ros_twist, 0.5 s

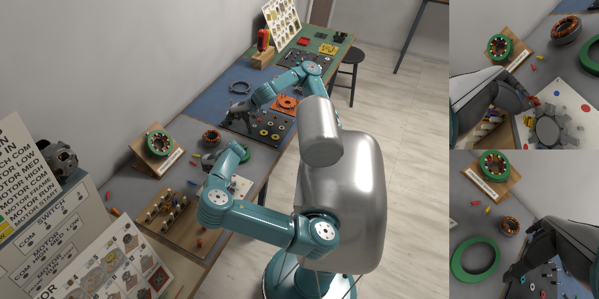R 468 -299 124, 0 0 -100, 97 -26 0, 72, tips 16 -12 123, 15 106 124, 6 43 74. L 517 -54 56, 0 0 -100, -97 26 0, 3, tips 15 -34 124, 16 -58 126, 7 -45 63. Base. Camera 245 750 1062, 18 -68 -71, -97 -26 0

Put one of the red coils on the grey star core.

right_twist: {linear: {x: 0.000, y: 0.000, z: 0.000}, angular: {x: 0.00, y: 0.00, z: 0.00}}
right_gripper: {position: 0.072}
right_thumb: {thumb_x: 0.000, thumb_y: 0.000, thumb_z: 0.000}
right_index: {index_x: 0.000, index_y: 0.000, index_z: 0.000}
right_middle: {middle_x: 0.000, middle_y: 0.000, middle_z: 0.000}
left_twist: {linear: {x: -0.015, y: -0.002, z: -0.014}, angular: {x: 0.00, y: 0.00, z: -0.32}}
left_gripper: {position: 0.000}
left_thumb: {thumb_x: 0.000, thumb_y: 0.000, thumb_z: 0.000}
left_index: {index_x: 0.000, index_y: 0.000, index_z: 0.000}
left_middle: {middle_x: 0.000, middle_y: 0.000, middle_z: 0.000}
cmd_vel: {linear: {x: 0.000, y: 0.000}, angular: {z: 0.000}}
